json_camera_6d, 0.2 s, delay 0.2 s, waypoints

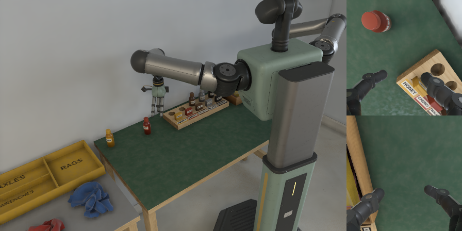R 599 -197 1870, 6 82 57, 57 44 -69, 61, tips 0 -40 145, 23 101 131, 0 39 147, -23 103 129. L -70 -48 1732, 6 82 57, 16 -57 81, 51, tips 0 35 145, 23 -103 129, 0 -34 146, -23 -103 129. Base. Camera 1083, -6 -82 -57
{"right": {"position": [0.599, -0.197, 1.870], "rotation": [0.818, -0.364, 0.445, 0.572, 0.439, -0.693], "gripper": 0.061, "thumb": [0.000, -0.040, 0.145], "index": [0.023, 0.101, 0.131], "middle": [0.000, 0.039, 0.147], "ring": [-0.023, 0.103, 0.129]}, "left": {"position": [-0.070, -0.048, 1.732], "rotation": [-0.985, -0.044, 0.168, 0.163, -0.568, 0.807], "gripper": 0.051, "thumb": [0.000, 0.035, 0.145], "index": [0.023, -0.103, 0.129], "middle": [0.000, -0.034, 0.146], "ring": [-0.023, -0.103, 0.129]}, "base": [0.000, 0.000, 0.000]}

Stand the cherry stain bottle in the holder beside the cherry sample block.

{"right": {"position": [0.599, -0.196, 1.870], "rotation": [0.818, -0.365, 0.444, 0.572, 0.439, -0.693], "gripper": 0.062, "thumb": [0.000, -0.040, 0.145], "index": [0.023, 0.104, 0.128], "middle": [0.000, 0.040, 0.147], "ring": [-0.023, 0.103, 0.129]}, "left": {"position": [-0.146, -0.021, 1.702], "rotation": [-0.840, -0.267, 0.472, 0.540, -0.500, 0.677], "gripper": 0.052, "thumb": [0.000, 0.036, 0.145], "index": [0.023, -0.103, 0.129], "middle": [0.000, -0.034, 0.146], "ring": [-0.023, -0.102, 0.130]}, "base": [0.000, -0.001, -0.001]}
